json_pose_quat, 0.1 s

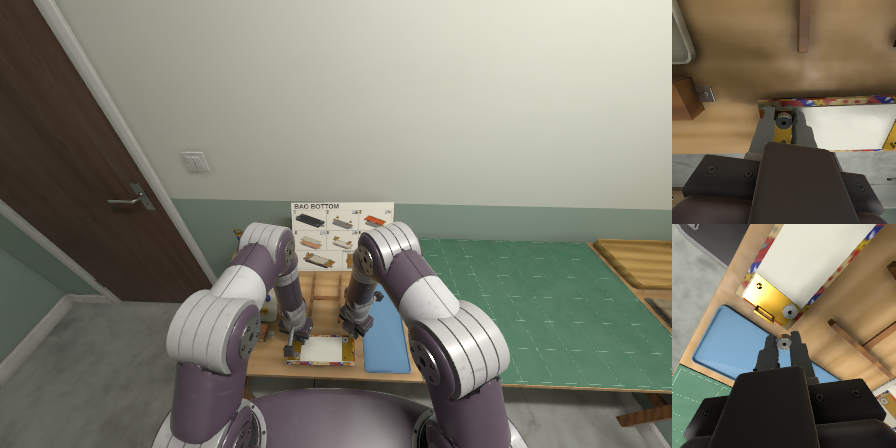R 366 -46 80, 0 0 -100, 65 76 0, 19. L 354 138 43, -1 1 -100, -23 -97 -1, 25. Base. Camera 26 3 890, 72 2 -69, 3 -100 0
{"right": {"position": [0.366, -0.046, 0.080], "rotation": [0.001, -0.345, -0.939, 0.001], "gripper": 0.019}, "left": {"position": [0.354, 0.138, 0.043], "rotation": [0.004, -0.994, 0.114, 0.003], "gripper": 0.025}, "base": [0.000, 0.000, 0.000]}

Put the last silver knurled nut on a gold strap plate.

{"right": {"position": [0.342, -0.036, 0.080], "rotation": [0.001, -0.266, -0.964, 0.001], "gripper": 0.000}}
